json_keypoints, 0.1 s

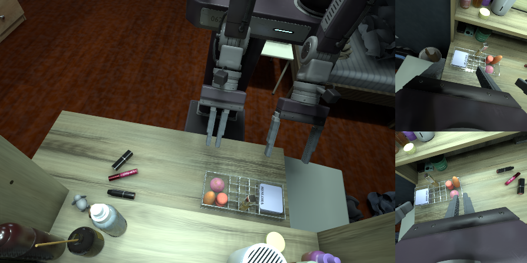R 498 -67 148, 64 0 -77, 0 -100 0, 14. L 506 132 157, 64 -1 -76, -1 -100 0, 90. Camera 808 -117 652, -55 1 -83, -14 99 10
{"right": {"points": [421.3, -66.9, 239.8, 498.2, -50.1, 147.6, 498.1, -84.3, 147.7]}, "left": {"points": [428.9, 132.9, 248.3, 505.7, 76.8, 156.7, 506.9, 187.2, 156.6]}}

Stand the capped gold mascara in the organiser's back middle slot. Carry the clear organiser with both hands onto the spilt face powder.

{"done": true}
